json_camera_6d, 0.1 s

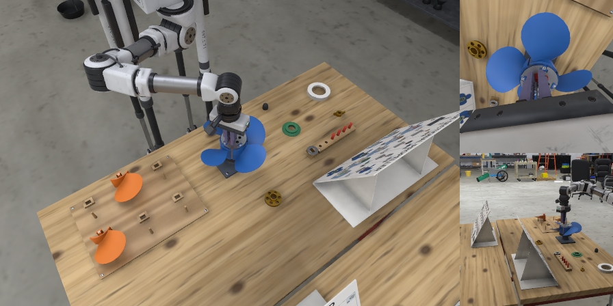R 1 -42 1012, 2 57 82, -90 -34 26, 9. Base. Camera 952, -1 -57 -82
{"arm": {"position": [0.001, -0.042, 1.012], "rotation": [-0.426, 0.748, -0.509, -0.904, -0.340, 0.258], "gripper": 0.009}, "base": [0.000, 0.000, 0.000]}

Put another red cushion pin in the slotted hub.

{"arm": {"position": [0.001, -0.037, 1.019], "rotation": [-0.426, 0.747, -0.510, -0.904, -0.339, 0.260], "gripper": 0.000}, "base": [0.000, 0.000, 0.000]}
